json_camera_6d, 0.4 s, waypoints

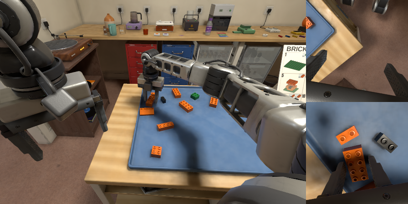R -10 -13 686, 0 78 62, 95 20 -24, 43. L -158 71 276, 0 78 62, -84 34 -43, 110. Base. Camera 1224, 0 -78 -62
{"right": {"position": [-0.010, -0.013, 0.686], "rotation": [0.310, -0.591, 0.745, 0.951, 0.196, -0.241], "gripper": 0.043}, "left": {"position": [-0.158, 0.071, 0.276], "rotation": [0.548, 0.522, -0.653, -0.836, 0.342, -0.429], "gripper": 0.110}, "base": [0.000, 0.000, 0.000]}

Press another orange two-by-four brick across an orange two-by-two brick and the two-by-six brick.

{"right": {"position": [-0.010, -0.012, 0.686], "rotation": [0.311, -0.596, 0.740, 0.950, 0.198, -0.240], "gripper": 0.003}, "left": {"position": [-0.158, 0.071, 0.276], "rotation": [0.549, 0.522, -0.653, -0.836, 0.342, -0.429], "gripper": 0.110}, "base": [0.000, 0.000, 0.000]}
